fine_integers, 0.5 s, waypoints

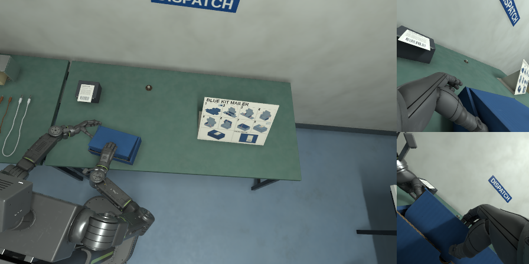R 429 -3 912, 54 6 -84, 83 8 55, 47, tips 13 9 105, 18 69 105, 3 68 105, -11 66 102, -23 65 92. L 524 124 867, 1 -94 -34, -99 -6 14, 81, tips 22 12 103, 18 -89 104, 3 -90 105, -10 -90 102, -23 -87 86. Base. Camera 139 -413 2227, 38 -1 -93, 26 -96 12
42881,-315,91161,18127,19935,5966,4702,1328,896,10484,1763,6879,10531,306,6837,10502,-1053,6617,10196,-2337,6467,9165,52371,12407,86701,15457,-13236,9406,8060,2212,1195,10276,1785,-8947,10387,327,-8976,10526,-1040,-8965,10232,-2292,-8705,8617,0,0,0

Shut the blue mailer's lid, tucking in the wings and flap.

41161,1243,91186,19096,20409,4753,5576,1273,584,10484,1754,7400,10531,298,7378,10503,-1055,7158,10197,-2339,7027,9168,52330,12323,86331,15473,-13387,9535,7174,696,334,10388,1776,-8872,10465,333,-8996,10523,-1035,-8978,10229,-2312,-8833,8585,-13,-8,-1
